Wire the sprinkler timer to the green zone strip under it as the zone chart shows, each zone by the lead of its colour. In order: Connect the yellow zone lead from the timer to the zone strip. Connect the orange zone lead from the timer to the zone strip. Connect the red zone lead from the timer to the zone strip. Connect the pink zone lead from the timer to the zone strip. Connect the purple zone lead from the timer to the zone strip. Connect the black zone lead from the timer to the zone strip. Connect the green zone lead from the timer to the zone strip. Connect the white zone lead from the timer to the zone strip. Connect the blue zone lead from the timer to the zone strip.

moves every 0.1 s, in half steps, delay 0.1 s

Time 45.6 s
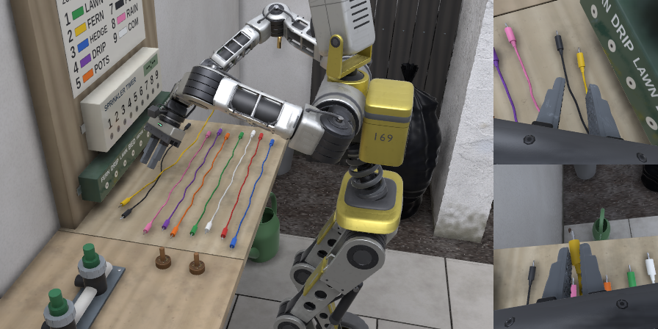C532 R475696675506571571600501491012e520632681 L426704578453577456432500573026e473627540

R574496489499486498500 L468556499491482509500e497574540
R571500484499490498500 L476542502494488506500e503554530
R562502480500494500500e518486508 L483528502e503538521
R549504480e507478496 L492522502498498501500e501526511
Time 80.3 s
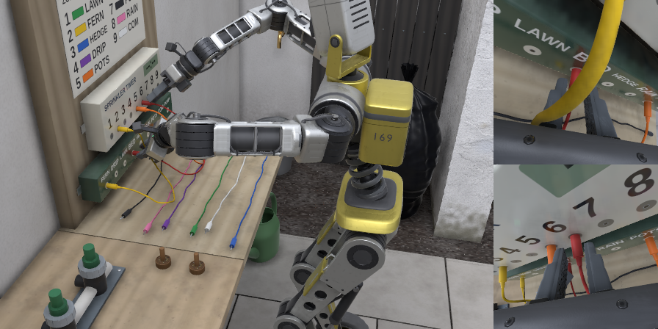C532 R427674626424564488522542588021e522626680 L421703599440563549522454586022e470641507

R595460514505522488500 L576454443491478491500
R603472514505528484500 L583464439489474488500
R602486520504532482500 L579472436487470484500
R591496525502534483500 L567478431489468483500
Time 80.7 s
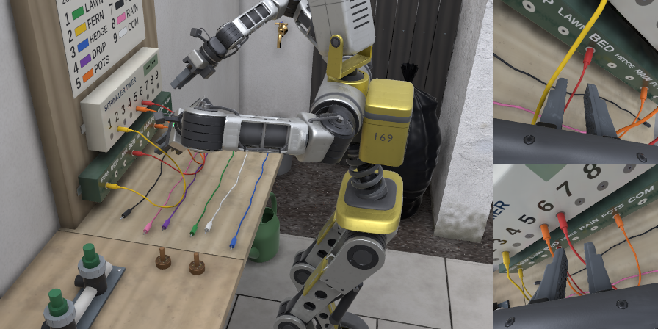C532 R447665629428569501537538585021e532617683 L437693587438569536506459591022e474631499

R577508533501534481500 L553484430490468482500
R563516541500534479500e522484502 L537490430490468482500e520476478
R551522547498534480500e518490504 L520494428491468480500e521480475
R539526551497534481500 L508494427493468479500
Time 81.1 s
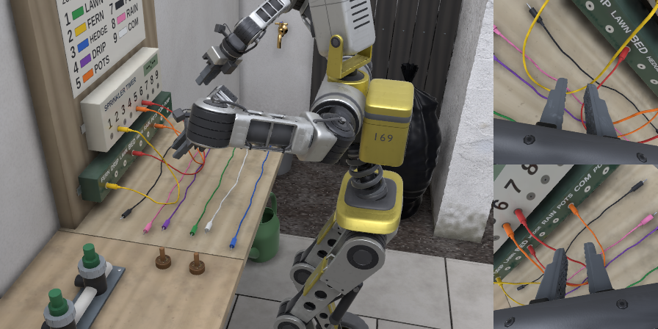C532 R465666636440578518562531572021e538612684 L449689572441579516480466592022e479626494

R528530555497534481500 L496496427494466481500
R521534559495534482500 L488498429497466481500
R516536559493534483503 L485502431498468480503
R512536560493534483500 L480504434498468480500
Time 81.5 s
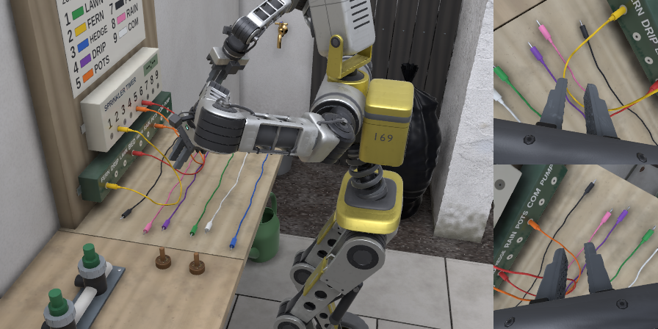C532 R472672648457586528582523553021e541614687 L449688556451587499453475585022e483625486

R507540558492534486500 L475506434498468480500
R501544556491534487500e498518508 L473510437501468481500
R500544555491534487500 L471514443504468482500
R496546550491532487500 L469518447504468482500e504508491
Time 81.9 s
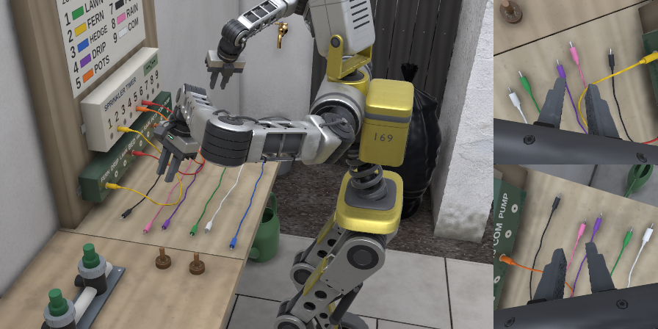C532 R473681661475592531595516528024e541618690 L444690542467594489431484571025e486629480

R491550546489532488500 L466524455504468482500
R488554541487534489500 L465530465507468483500
R486562533486534492500 L465542474507466485500
R480572522486534492500 L466556484508466486500
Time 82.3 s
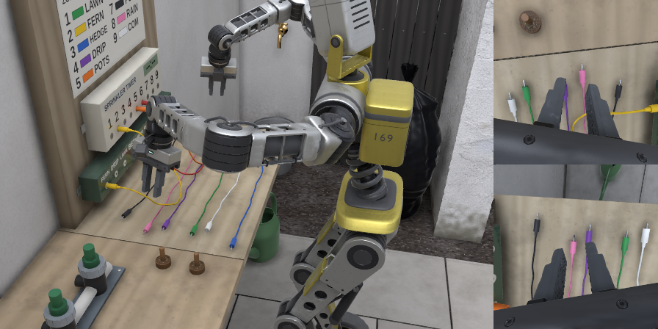C532 R472692671492596527600508502024e537624691 L437695532483598487414492551025e486631479

R478582510487530493500 L470570498508470486500
R477590496490524494500 L475582513508478489500
R482582487494516497500 L485580519506484494500
R486564483496508500500e474526487 L495566521504492498500
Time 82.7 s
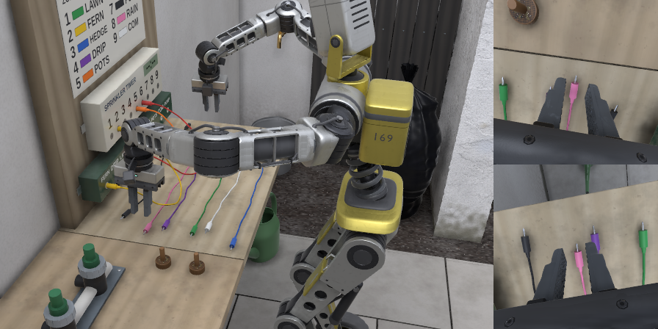C532 R467710673503598519598501479024e529634689 L430710531496600491405499530025e480638485

R494540485e483512489 L501540515
R499516494 L501516506
hold
hold
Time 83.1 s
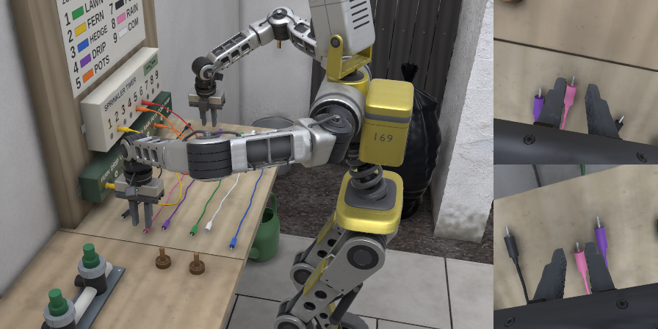C532 R466719671504599517597500475024e525638687 L430720534498600492404500527025e477642488

R500500500
R497506490500500500497 L503504510500498500497
R495514473 L510512526
R494522472 L512520530498498501500e487500523
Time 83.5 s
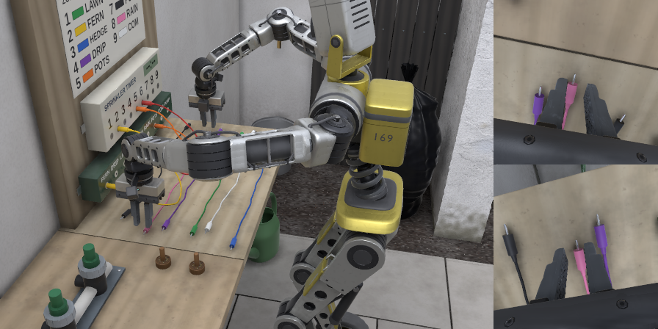C532 R465720669504599516597501475021e525638686 L430720535498600492403500526022e477642488

R498528483 L505526518e490500519
R499526494 L502526508500498500500e494508510
R501522497 L501524502
R500514500 L500514500
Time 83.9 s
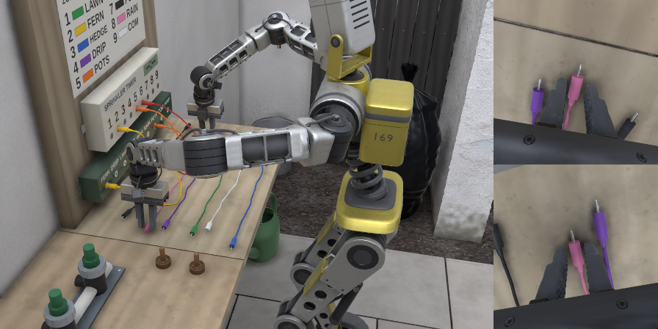C532 R465726666504599517597500476021e522640684 L431726539498600491403500525022e475643492

R500506500502500499500
R500500500 L500500500
hold
R500500500500500500479 L500500500500500500479
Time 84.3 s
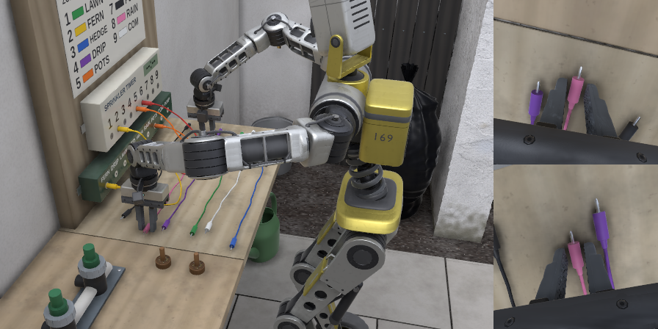C532 R465727666504598517597500476021e521641684 L431727539498600491403500525022e475644492

hold
hold
hold
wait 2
R513476495 L513476500
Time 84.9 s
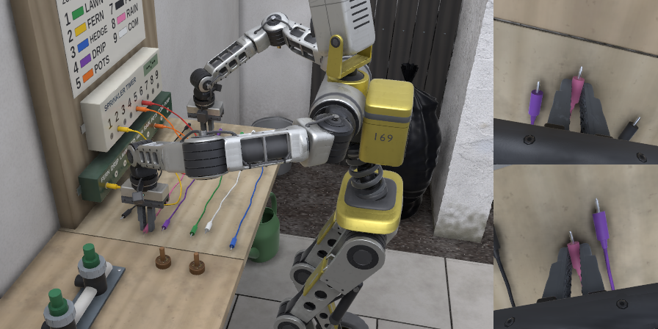C532 R465727666504598517597500476012e521641684 L431727539498600491403500525012e475644492

R528454489 L532454496
R556454481 L560454490
R579472477 L583472482
R590488478 L593488479
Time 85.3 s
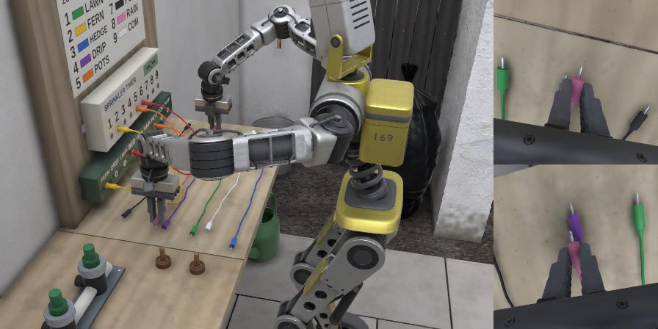C532 R473719663504598517597501476012e526636687 L441719537497600492403499525012e478640487

R592496477e551504536 L595496478e538496449
R588500477e548512533 L590500478e537498455
R583502480e541506525 L586502478e536514458
R575506482e533502518 L578508480e536528458
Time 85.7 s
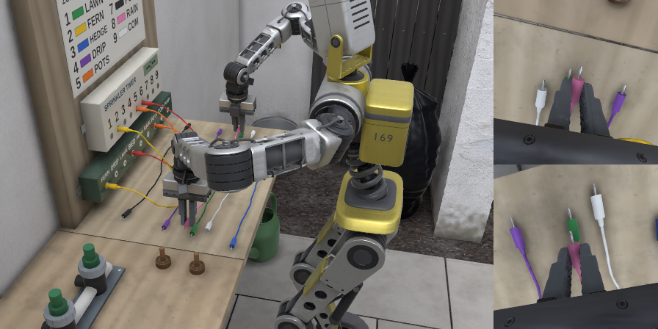C532 R493718658504598517597501476012e537636694 L461718533497600491403499525012e487639475

R568514483 L570514482
R554522486e518522513 L556522485
R540528490e515532515 L543530490
R524532494 L525532496
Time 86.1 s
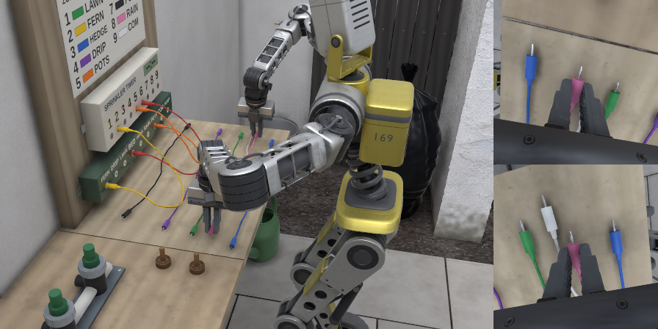C532 R507722654504598517597500476012e543638698 L475722529497600491403500525012e494645468

R511530499500500500513 L511530496500500500513e500520500
R504518498 L504518498e503518496
L500506500
R500500500
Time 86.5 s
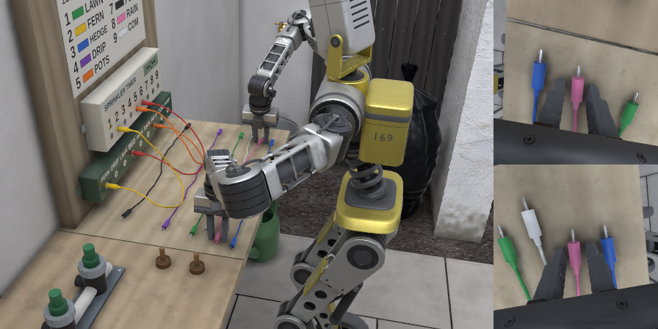C532 R509727654504598517597500475025e543643699 L478727528497600491403500525025e494648467

R498498501502500499500 L500498500497500499500
R498490501511500496500 L500490500485500501500
R499480498524500494500 L500482500472500506500
R499480498530500493500 L499480503466500509500
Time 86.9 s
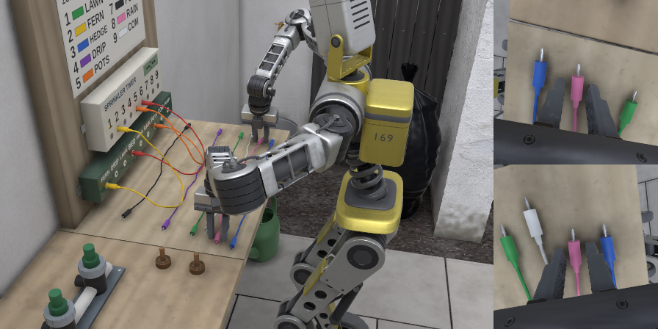C532 R509725654506597523597500475025e541642698 L478725528496599484403501525025e492647469

R500482500532500492500 L498482501465500510500
R500484500532500492500 L500482500464500508500
R500486500530500493500 L500484500464500508500
R502488499530500493500 L501486502464500508500
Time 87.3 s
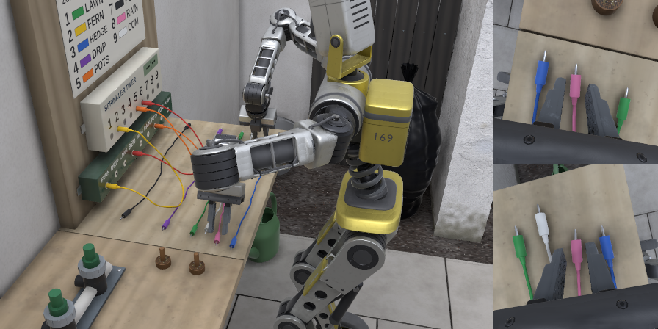C532 R509721654511588546597500476025e527639689 L478721529489590458403500525025e480644483

R500488500530500493500 L501488502464500508500
R499486498530500493500 L500488500466500509500
R499488498528500494500 L500488500468500508500
R502492499518500495500 L500492500480500504500e486500546
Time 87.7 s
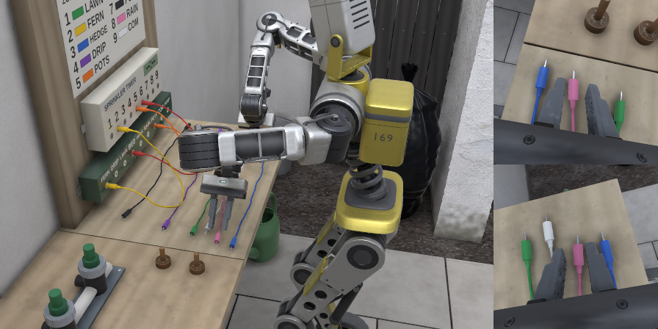C532 R509718653516575564597500476025e517639678 L478718529484575436403500525025e472644500

L500496500e496494518
R500500500e498494496
hold
hold
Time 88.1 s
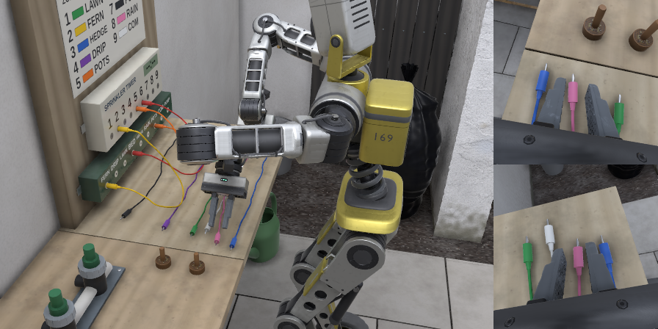C532 R509718653517571568597500476025e514639674 L478717529483571431403500525025e470644506

hold
hold
R501508502502510499497 L500508500500488500497
R500516504502520499500 L497516499500478500500
R500526504500518500500 L497526499500480500500
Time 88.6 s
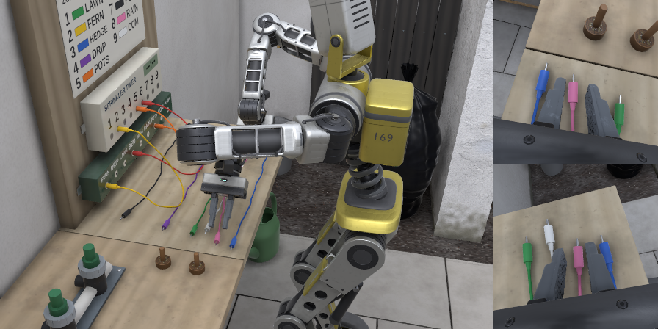C532 R509718653519571568596500473022e513639674 L478718529485571431402500521022e470645506

R501532502500512500500 L499532498501486502500
R501528502500506500500 L500528500
R500518500 L500520500500498500500
R500510500 L500510500
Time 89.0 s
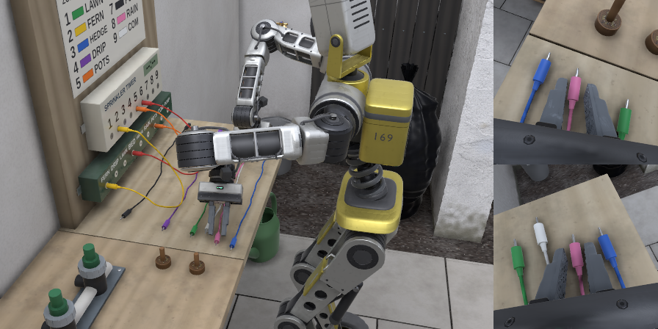C532 R509724654526571566593500463022e512644674 L477724529492571430401500510022e470649506

hold
hold
R500500500500500500478 L500500500500500500478
hold
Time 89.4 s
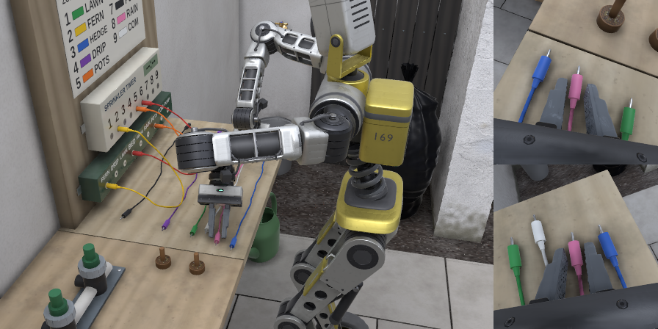C532 R509725654526571566593500463022e512645674 L477726528493571430401500510022e469649506

hold
hold
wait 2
R494472497501492502500 L500470513499508503500
R487444493500482504500 L500442530501518506500e497452529
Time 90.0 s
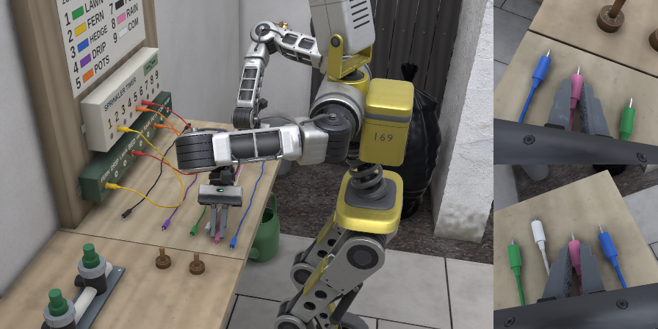C532 R509725654526571566593500464012e512645674 L477725529492571430401500511012e469649506

R481432494502474508500 L498430547503528510500e498428551
R477434499502468508500 L497430557501532511500e502418563
R472440504502466508500 L494434565503534510500e510426568
R473446505502466508500 L494438567504534511500e517424564
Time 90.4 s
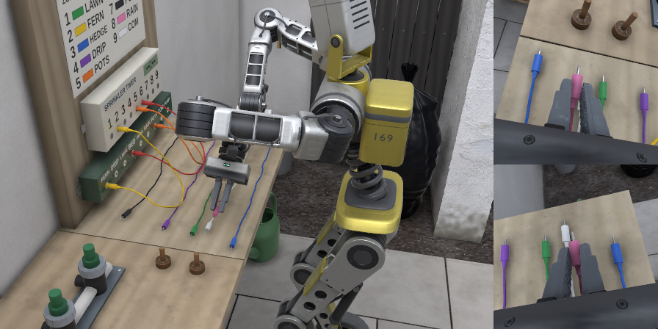C532 R504711653507571570599505484012e514635674 L477710540472571435405492532012e469636516

R473452505502466508500 L493444566504534511500e520436557
R473456508500466509500 L492448568506536511500e527438549
R471458509499466510500 L490450569508534510500e532438542
R471458509499466510500 L488452570508534510500e528450530
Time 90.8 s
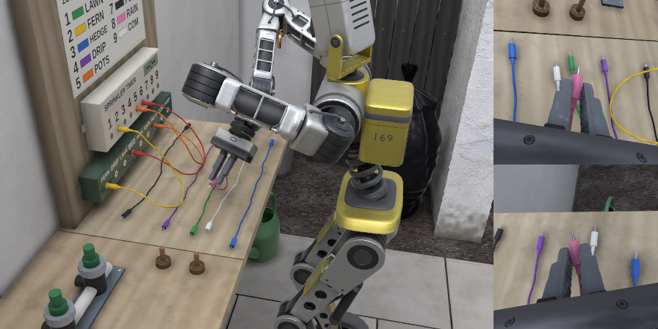C532 R498700655484570569599512510012e520626676 L475698555450570448418483555012e474621529

R471460509498466508500 L486454569508536510500e522464520
R470464512498466508500 L485456572509536509500
R470466512498466508500 L485458572509534509500
R470466512498468508500 L483458573511534508500
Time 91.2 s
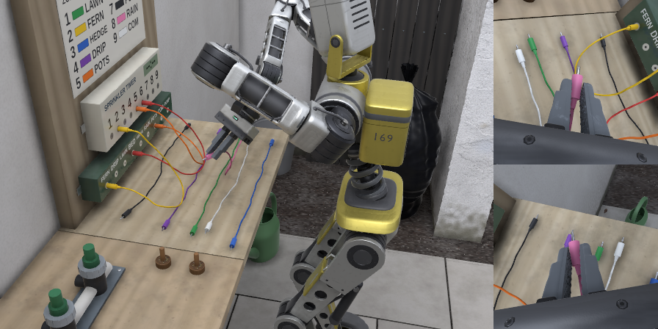C532 R492692657462570561592519535012e530620683 L472687570434568468437474573012e479612534

R469466510495468507500 L481460574511536508500
R467466511495468507500 L479460575510536506500
R467468511495466507500 L478462576512536505500
R466470509495466507500e569532542 L475464575512534505500
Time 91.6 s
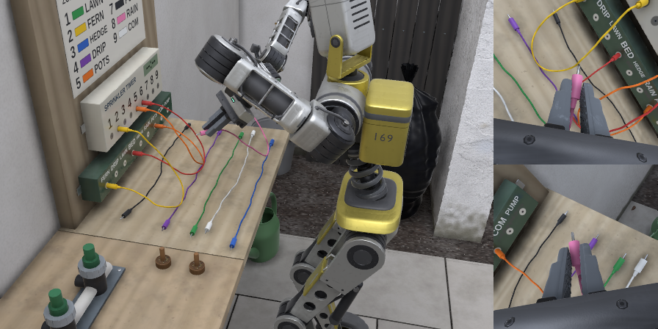C532 R485684659445569547579525556012e544620692 L468679587426567492460465585012e482608534

R465470510495468507500e563538536 L471466577512534505500e492508486
R464470513495468507500 L468466579513536502500
R461472512494468506500 L463468577513536502500
R458472511494468506500 L457468576513536502500
